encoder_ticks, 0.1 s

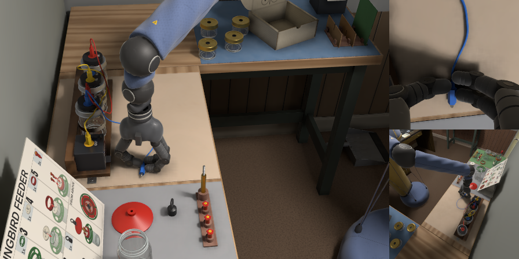R joints 81 26 -111 53 -65 8 -28, 960 -323 2, 0 1 -100, -85 52 0, 3, tips 0 -16 158, 15 6 159, -15 13 160. Torso joints 841. Camera 1262 559 953, -34 -67 -66, -89 45 1
2975,2346,788,2650,1305,2141,1725,3,0,-16,158,15,6,159,-15,13,160,841

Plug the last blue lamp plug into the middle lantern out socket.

2975,2346,788,2651,1305,2141,1725,0,0,-13,157,15,5,159,-15,10,159,841
